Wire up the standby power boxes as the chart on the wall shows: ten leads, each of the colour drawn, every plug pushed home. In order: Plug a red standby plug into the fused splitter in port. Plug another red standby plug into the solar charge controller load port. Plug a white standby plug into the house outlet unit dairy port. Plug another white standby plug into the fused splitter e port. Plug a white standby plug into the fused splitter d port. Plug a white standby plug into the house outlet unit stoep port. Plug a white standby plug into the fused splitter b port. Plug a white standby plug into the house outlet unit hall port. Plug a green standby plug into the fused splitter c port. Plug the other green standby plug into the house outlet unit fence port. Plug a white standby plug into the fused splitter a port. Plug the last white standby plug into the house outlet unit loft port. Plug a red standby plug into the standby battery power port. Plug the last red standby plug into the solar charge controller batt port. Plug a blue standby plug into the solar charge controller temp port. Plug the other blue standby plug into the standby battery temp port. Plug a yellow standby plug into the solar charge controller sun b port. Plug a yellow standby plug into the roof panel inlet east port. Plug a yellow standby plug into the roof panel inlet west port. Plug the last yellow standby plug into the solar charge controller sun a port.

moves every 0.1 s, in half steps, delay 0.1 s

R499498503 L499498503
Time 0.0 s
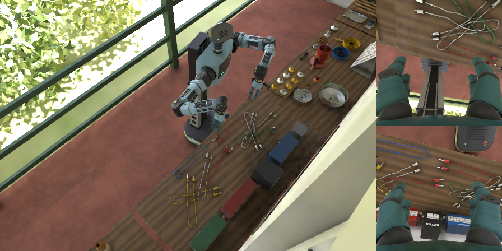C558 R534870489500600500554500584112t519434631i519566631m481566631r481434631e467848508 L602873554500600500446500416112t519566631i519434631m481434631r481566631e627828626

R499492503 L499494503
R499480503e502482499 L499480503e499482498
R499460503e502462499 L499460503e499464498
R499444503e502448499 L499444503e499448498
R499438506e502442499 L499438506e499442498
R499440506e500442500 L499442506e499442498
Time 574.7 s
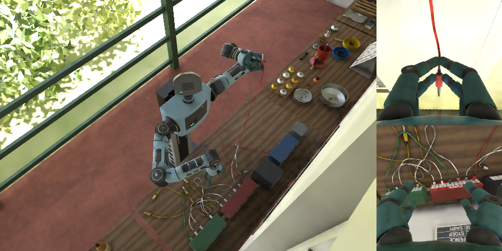C558 R517870396508599493574499567088t519448632i519552631m481552631r481448631e441835383 L580746496570484431570500571000t519505630i519496631m481488631r481512631e585808567

R372478468493384490500
R371478469495384489500
R370478467498384489500
R367478467499384488500
R358476465501392490500e391476595
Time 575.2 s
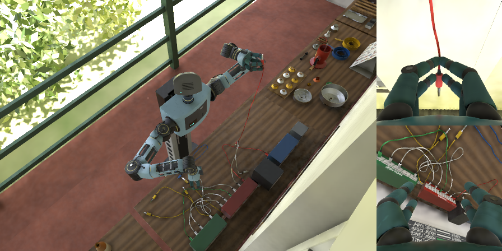C558 R492865389520598500502499600088t519448632i519552631m481552631r481448631e407831395 L580746496570484431570500571000t519505630i519496631m481488631r481512631e585808567

R355474463502406492500e411478594
R364476466503432493500e430486583
R383480473502458496500e449490568
R412484480
R436488487
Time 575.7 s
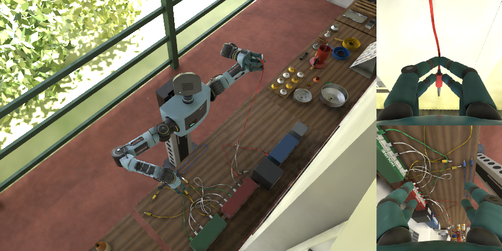C558 R465861382522597514445500584088t519448632i519552631m481552631r481448631e389826413 L580746496570484431570500571000t519505630i519496631m481488631r481512631e585808566

R464492493
R482496498
hold
hold
hold
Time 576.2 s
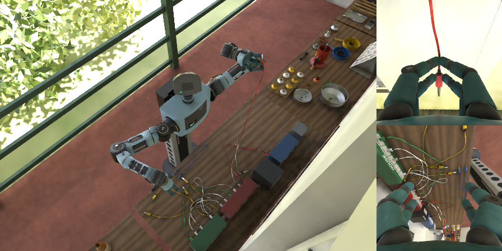C558 R456859380521597515442500582088t519448632i519552631m481552631r481448631e386826417 L580746496570484431570500571000t519505630i519496631m481488631r481512631e585808566

hold
hold
hold
R502500503
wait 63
R499496503 L499496503
R499486503e500490500 L499488503e500488500
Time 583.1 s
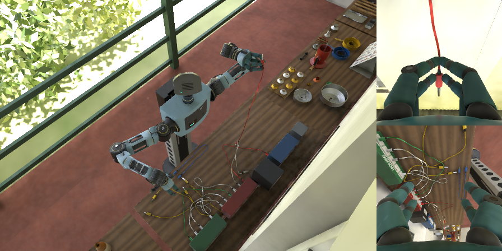C558 R457860380521597515442500582088t519448632i519552631m481552631r481448631e387826417 L580746496570484431570500571000t519505630i519496631m481488631r481512631e585808566

R499474503e500476500 L499474503e500476500
R498460501e500462500 L498460504e500460500
R499446503500498500500e502450499 L498448504e499448498
R499434503e502446496 L498434504e500438493
R499436503e501444497 L499436503e501440494
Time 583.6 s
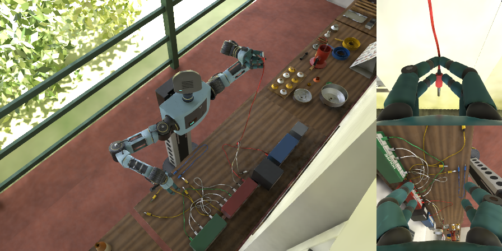C558 R457854380521597515442500582088t519448632i519552631m481552631r481448631e387821417 L580740496570484431570500571000t519505630i519496631m481488631r481512631e585802566

R499436503e502444499 L499436503e499440496
R499444503e500448500 L499444503e500446500
R499444503e500448500 L498444504e500446500
R499448503e500448500 L498448504e501448502
R499446503e500444500 L498446504e501446502
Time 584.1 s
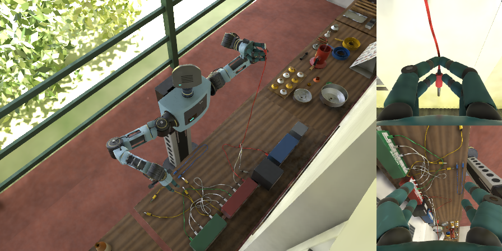C558 R457841380521597515442500581088t519448632i519552631m481552631r481448631e387810417 L580728496570484431570500571000t519505630i519496631m481488631r481512631e585790565

R499442503e500442500 L499442503e500442500
R498440501e500442500 L499440503e500442500
R498442501e500442500 L498442504e500444500
R499444503e500444500 L498446504e500446500
R499444503e500446500 L499444506e500446500
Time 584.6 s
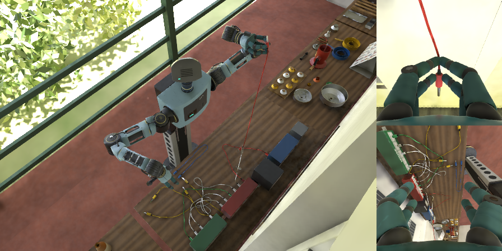C558 R457830380521597515442500581088t519448632i519552631m481552631r481448631e387798416 L580717496570484431570500571000t519505630i519495631m481488631r481512631e585779565

R498446504e500446500 L499446506e500446500
R498446504e498446501 L499446506e499446503
R499446503e499444503 L498448504e499446503
R499452503e499444503 L499452503e499450506
R499462503e498448504 L499462503e500458507
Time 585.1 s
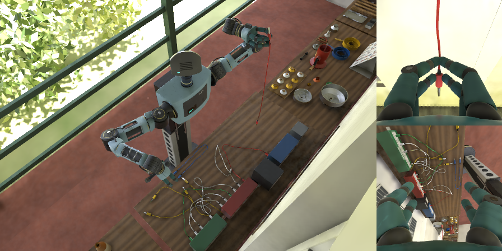C558 R457819380521597515442500581088t519448632i519552631m481552631r481448631e387787417 L580706496570484431570500571000t519505630i519496631m481488631r481512631e585768565

R499474503e498466504 L499474503e499470506
hold
hold
hold
R498498501
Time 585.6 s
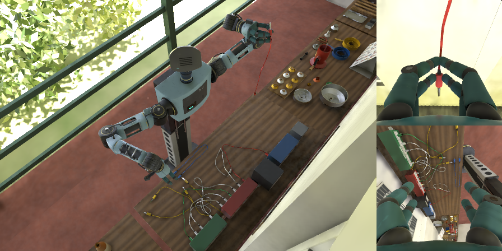C558 R457814381521597515442500581088t519448632i519552631m481552631r481448631e387781417 L580701496570484431570500571000t519505630i519496631m481488631r481512631e585762567

hold
hold
hold
hold
hold
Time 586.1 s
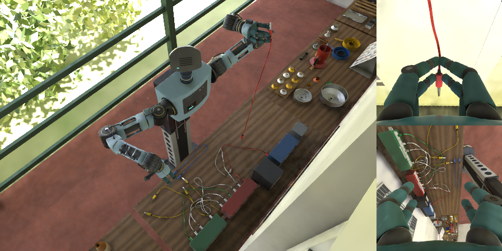C558 R457814380521597515442500581088t519448632i519552631m481552631r481448631e387781417 L580701496570484431570500571000t519505630i519496631m481488631r481512631e585762566

hold
hold
hold
hold
hold
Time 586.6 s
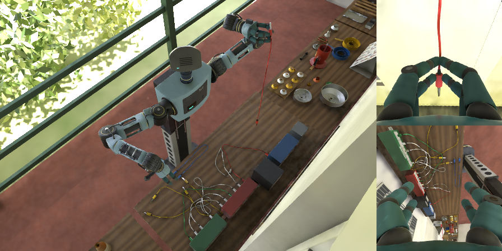C558 R457814380521597515442500581088t519448632i519552631m481552631r481448631e387781417 L580701496570484431570500571000t519505630i519496631m481488631r481512631e585762566

hold
hold
hold
hold
hold
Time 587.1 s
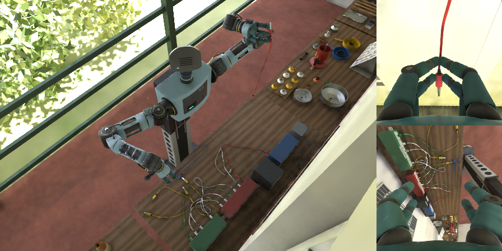C558 R457814380521597515442500581088t519448632i519552631m481552631r481448631e387781417 L580701496570484431570500571000t519505630i519496631m481488631r481512631e585762566

hold
hold
hold
hold
hold
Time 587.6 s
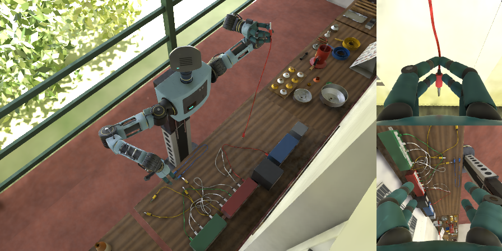C558 R457814380521597515442500581088t519448632i519552631m481552631r481448631e387781417 L580701496570484431570500571000t519505630i519496631m481488631r481512631e585762566

hold
hold
hold
hold
hold
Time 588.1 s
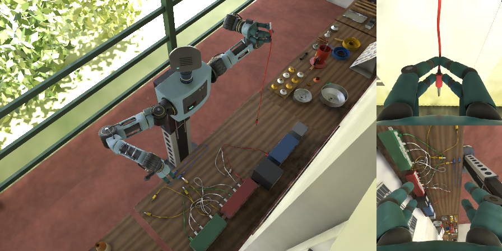C558 R457814380521597515442500581088t519448632i519552631m481552631r481448631e387781417 L580701496570484431570500571000t519505630i519496631m481488631r481512631e585762566

R499502503 L498502504
R499508503e500510500 L498510504e500510500
R499520503e500522500 L499522503e500522500
R499534503e500536500 L499536503e501536497
R499548503e498546501 L499548503e500548500
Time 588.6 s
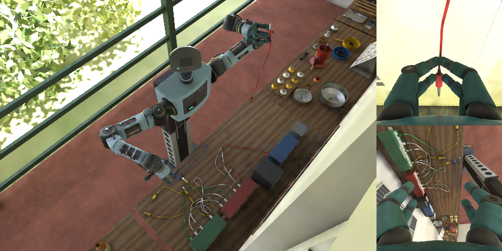C558 R457815380521597515442500581088t519448632i519552631m481552631r481448631e387782417 L580702496570484431570500571000t519505630i519496631m481488631r481512631e585764567

R499562503e498552504 L499562503e501558504
R498562501e498552504 L499562503e499558506
R498558501e499552503 L499558503e499556503
R499554503e500552500 L498554504e500554500
R499552503e500554500 L498554504e500554500
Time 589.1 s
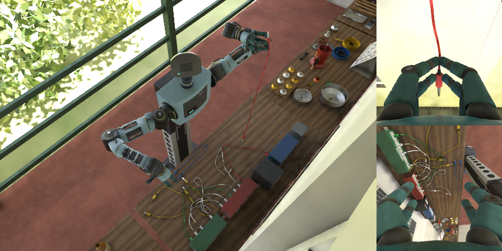C558 R457827380521597515442500581088t519448632i519552631m481552631r481448631e386792417 L580713496570484431570500571000t519505630i519496631m481488631r481512631e585775567

R499550503e500554500 L499552503e500552500
R499548503e500552500 L499550503e500550500
R499548503e500550500 L499548503e499548498
R499550503e500552500 L499550503e499550498
R498552501e500554500 L498552504e500552500
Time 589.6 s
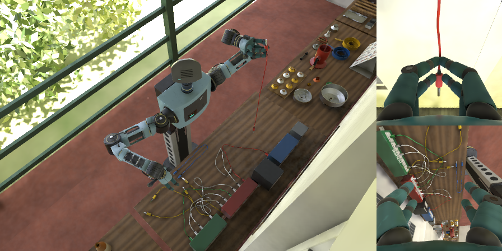C558 R457837381521597515442500581088t519448632i519552631m481552631r481448631e386802417 L580724496570484431570500571000t519505630i519496631m481488631r481512631e585785567

R498550501e500552500 L498550504e500550500
R498548501e500550500 L499548503e500550500
R499550503e500550500 L499550503e500552500
R499552503e500552500 L499552503e500552500
R499550503e500552500 L499550503e500550500
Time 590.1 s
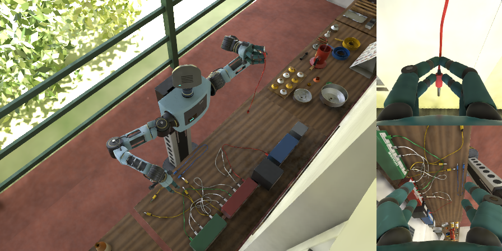C558 R457848380521597515442500581088t519448632i519552631m481552631r481448631e386813417 L580735496570484431570500571000t519505630i519496631m481488631r481512631e585796567

R499546503e500550500 L499548503e499548498
R499544503e502552499 L499544503e499548496
R499538503e502552496 L498538504e501544490
R498526501e502542496 L498526504
Re502524496
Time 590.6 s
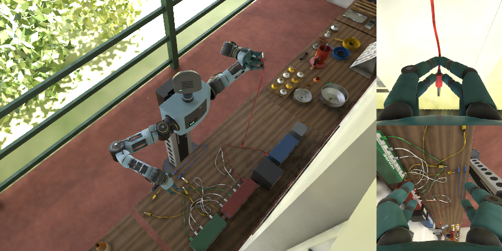C558 R457858381521597515442500581088t519448632i519552631m481552631r481448631e386823417 L580744496570484431570500571000t519505630i519496631m481488631r481512631e585806567

L499506503
R499502503
hold
hold
hold
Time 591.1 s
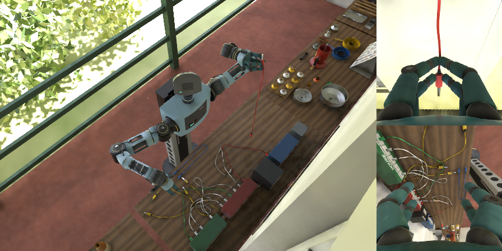C558 R457859380521597515442500581088t519448632i519552631m481552631r481448631e387826417 L580746496570484431570500571000t519505630i519496631m481488631r481512631e585808566

hold
hold
hold
hold
hold
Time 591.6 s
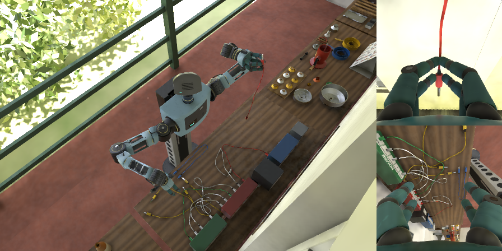C558 R457859380521597515442500581088t519448632i519552631m481552631r481448631e387826417 L580746496570484431570500571000t519505630i519496631m481488631r481512631e585808566

hold
hold
hold
hold
hold
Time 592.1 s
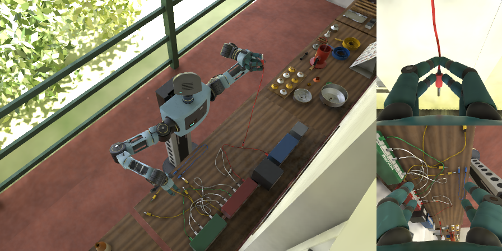C558 R457859380521597515442500581088t519448632i519552631m481552631r481448631e387826417 L580746496570484431570500571000t519505630i519496631m481488631r481512631e585808566

hold
hold
hold
hold
hold
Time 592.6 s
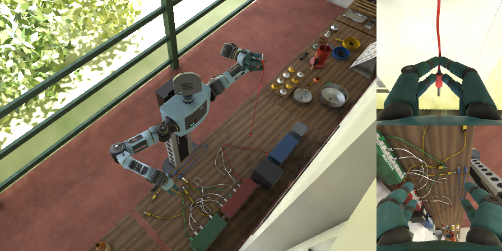C558 R457859380521597515442500581088t519448632i519552631m481552631r481448631e387826417 L580746496570484431570500571000t519505630i519496631m481488631r481512631e585808566

hold
hold
hold
hold
hold
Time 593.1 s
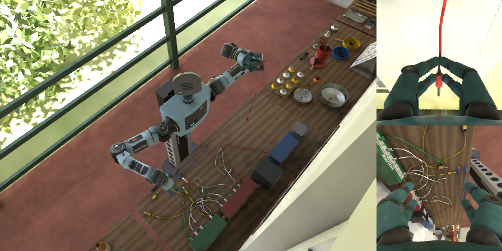C558 R457859380521597515442500581088t519448632i519552631m481552631r481448631e387826417 L580746496570484431570500571000t519505630i519496631m481488631r481512631e585808566

hold
hold
hold
hold
hold
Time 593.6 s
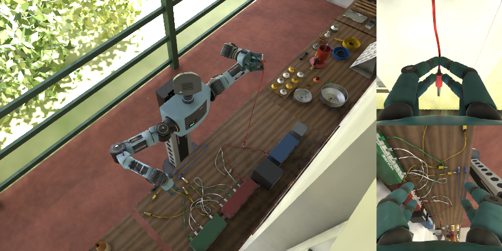C558 R457859380521597515442500581088t519448632i519552631m481552631r481448631e387826417 L580746496570484431570500571000t519505630i519496631m481488631r481512631e585808566

hold
hold
hold
hold
hold
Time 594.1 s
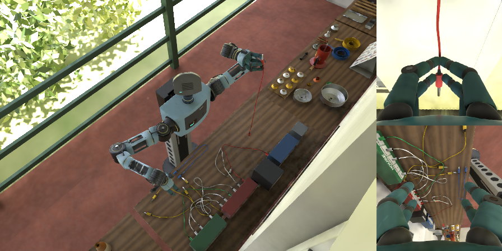C558 R457859380521597515442500581088t519448632i519552631m481552631r481448631e387826417 L580746496570484431570500571000t519505630i519496631m481488631r481512631e585808566

hold
hold
hold
hold
hold
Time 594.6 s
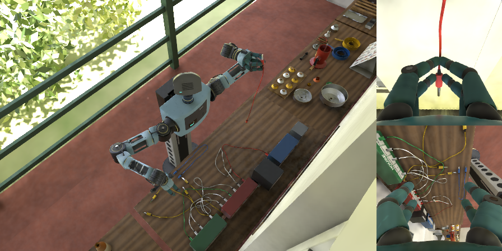C558 R457859380521597515442500581088t519448632i519552631m481552631r481448631e387826417 L580746496570484431570500571000t519505630i519496631m481488631r481512631e585808566

hold
hold
hold
hold
hold
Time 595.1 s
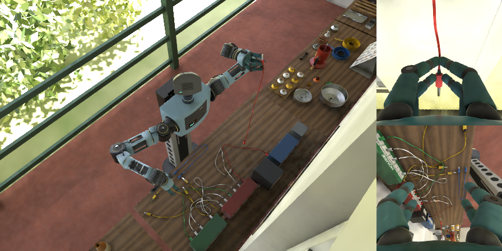C558 R457859380521597515442500581088t519448632i519552631m481552631r481448631e387826417 L580746496570484431570500571000t519505630i519496631m481488631r481512631e585808566

hold
hold
hold
hold
hold
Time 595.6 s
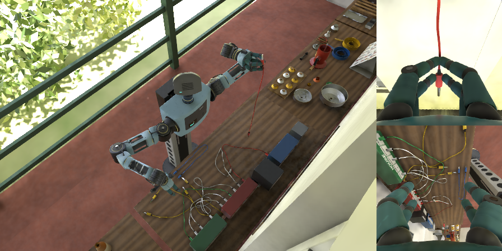C558 R457859380521597515442500581088t519448632i519552631m481552631r481448631e387826417 L580746496570484431570500571000t519505630i519496631m481488631r481512631e585808566

hold
hold
hold
hold
hold
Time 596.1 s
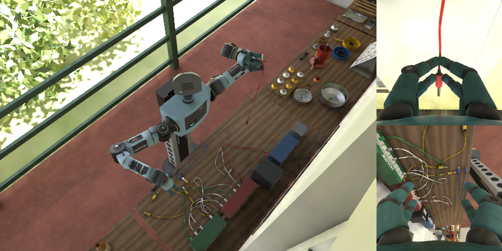C558 R457859380521597515442500581088t519448632i519552631m481552631r481448631e387826417 L580746496570484431570500571000t519505630i519496631m481488631r481512631e585808566

hold
hold
hold
hold
hold
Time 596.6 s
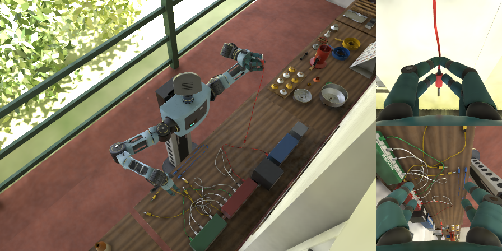C558 R457859380521597515442500581088t519448632i519552631m481552631r481448631e387826417 L580746496570484431570500571000t519505630i519496631m481488631r481512631e585808566

hold
hold
hold
hold
hold
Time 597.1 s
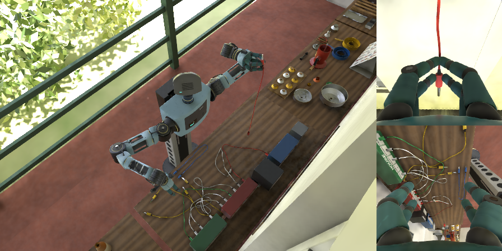C558 R457859380521597515442500581088t519448632i519552631m481552631r481448631e387826417 L580746496570484431570500571000t519505630i519496631m481488631r481512631e585808566

hold
hold
hold
hold
hold
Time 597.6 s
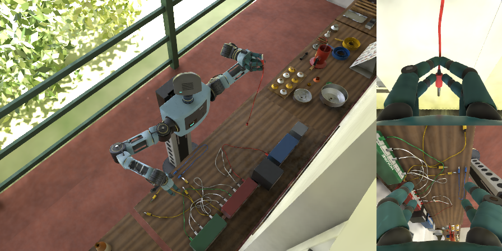C558 R457859380521597515442500581088t519448632i519552631m481552631r481448631e387826417 L580746496570484431570500571000t519505630i519496631m481488631r481512631e585808566

hold
hold
hold
hold
hold
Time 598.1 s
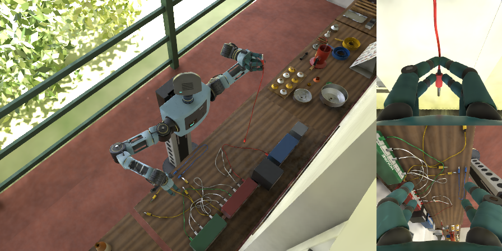C558 R457859380521597515442500581088t519448632i519552631m481552631r481448631e387826417 L580746496570484431570500571000t519505630i519496631m481488631r481512631e585808566

hold
hold
hold
hold
hold
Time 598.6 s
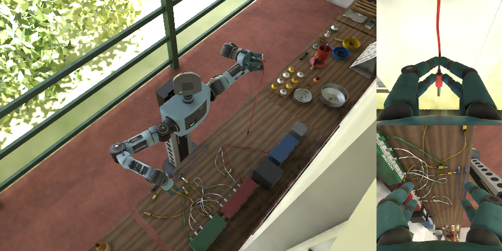C558 R457859380521597515442500581088t519448632i519552631m481552631r481448631e387826417 L580746496570484431570500571000t519505630i519496631m481488631r481512631e585808566

hold
hold
hold
hold
hold
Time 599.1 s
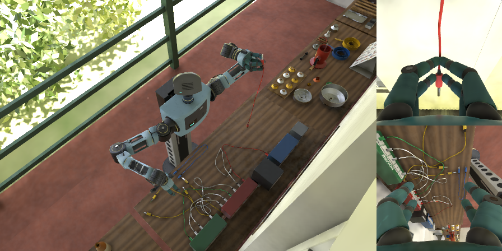C558 R457859380521597515442500581088t519448632i519552631m481552631r481448631e387826417 L580746496570484431570500571000t519505630i519496631m481488631r481512631e585808566

hold
hold
hold
hold
hold
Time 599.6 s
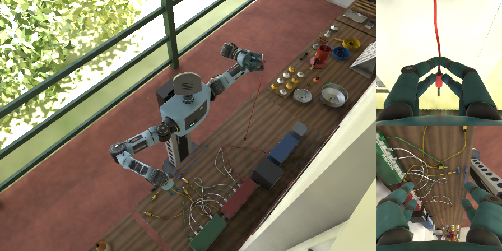C558 R457859380521597515442500581088t519448632i519552631m481552631r481448631e387826417 L580746496570484431570500571000t519505630i519496631m481488631r481512631e585808566

hold
hold
hold
hold
hold
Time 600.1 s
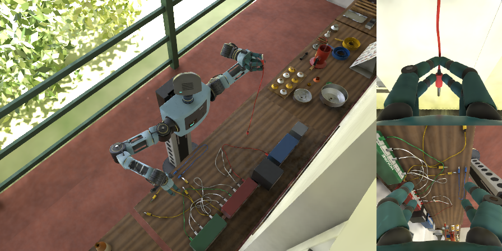C558 R457859380521597515442500581088t519448632i519552631m481552631r481448631e387826417 L580746496570484431570500571000t519505630i519496631m481488631r481512631e585808566

hold
hold
hold
hold
hold
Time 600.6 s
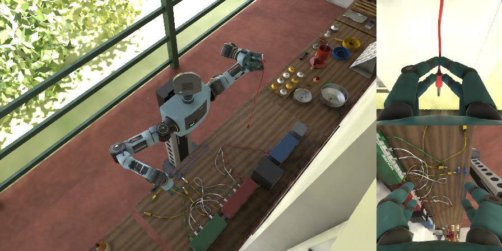C558 R457859380521597515442500581088t519448632i519552631m481552631r481448631e387826417 L580746496570484431570500571000t519505630i519496631m481488631r481512631e585808566

hold
hold
hold
hold
hold
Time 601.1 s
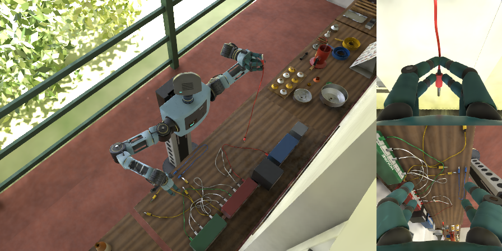C558 R457859380521597515442500581088t519448632i519552631m481552631r481448631e387826417 L580746496570484431570500571000t519505630i519496631m481488631r481512631e585808566

hold
hold
hold
hold
hold
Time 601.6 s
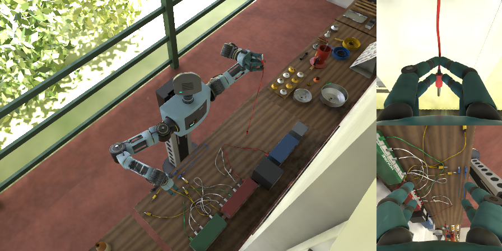C558 R457859380521597515442500581088t519448632i519552631m481552631r481448631e387826417 L580746496570484431570500571000t519505630i519496631m481488631r481512631e585808566

hold
hold
hold
hold
hold
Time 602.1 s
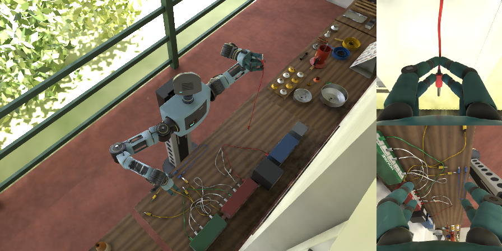C558 R457859380521597515442500581088t519448632i519552631m481552631r481448631e387826417 L580746496570484431570500571000t519505630i519496631m481488631r481512631e585808566

hold
hold
hold
hold
hold
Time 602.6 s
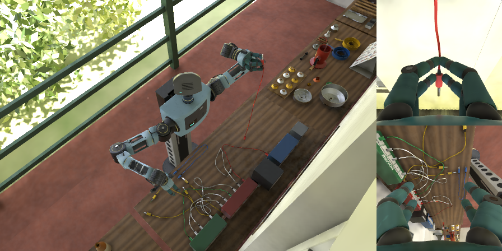C558 R457859380521597515442500581088t519448632i519552631m481552631r481448631e387826417 L580746496570484431570500571000t519505630i519496631m481488631r481512631e585808566

hold
hold
hold
hold
hold
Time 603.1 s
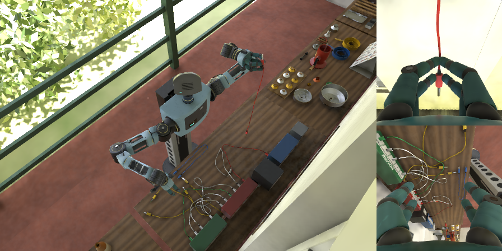C558 R457859380521597515442500581088t519448632i519552631m481552631r481448631e387826417 L580746496570484431570500571000t519505630i519496631m481488631r481512631e585808566

hold
hold
hold
hold
hold
